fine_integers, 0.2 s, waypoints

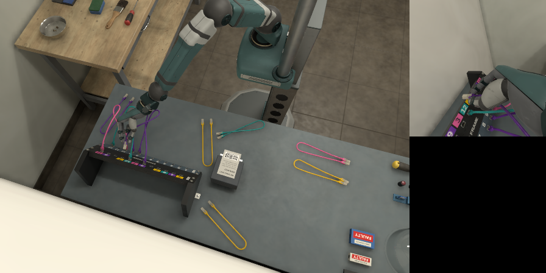R 471 652 1060, -11 83 -54, 99 10 -5, 1, tips 16 34 125, 21 56 127, 7 45 63. Base. Camera -3 933 2090, 16 -35 -93, -95 -30 -5
47137,65154,105978,-15342,-16451,-7809,127,1605,3429,12485,2101,5590,12673,671,4523,6296,0,0,0

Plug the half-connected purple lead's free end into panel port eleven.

51559,66376,105848,-15923,-16520,-7550,0,1791,5260,11903,1990,3696,11933,669,4523,6283,-12,0,1
